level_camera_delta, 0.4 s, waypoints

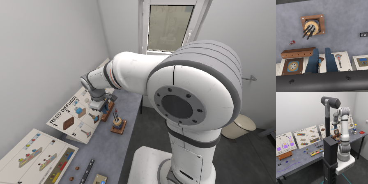R -191 466 307, 1 100 0, -25 0 -97, 13. Base. Camera 766, 0 71 71, 100 0 0

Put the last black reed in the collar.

R498496494500500500500
